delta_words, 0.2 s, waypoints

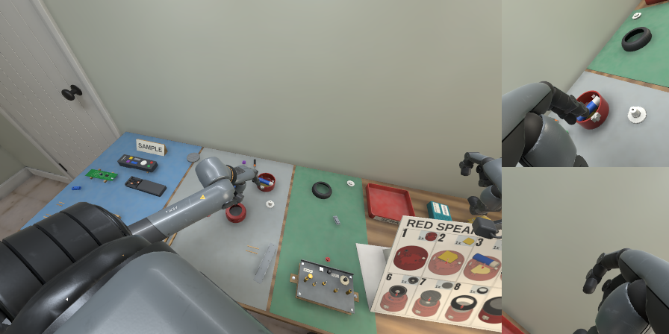R 459 351 261, 28 87 41, 19 -46 87, 26, tips 17 17 108, 27 75 109, 6 44 74, -13 40 67. L -14 604 431, 4 100 4, -64 6 -77, 93, tips 17 8 123, 28 -100 125, 6 -102 125, -13 -40 67. Base. Camera 1515, 0 74 67, 100 0 0

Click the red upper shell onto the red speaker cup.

R right 1 down 1 tipaway 0 open 1t500500500i500500500m500500500r500500499 L left 24 down 13 near 29 tipnear 2 cw 16 tipleft 1 open 1t500500500i500497499m500500500r500500500 B500500500
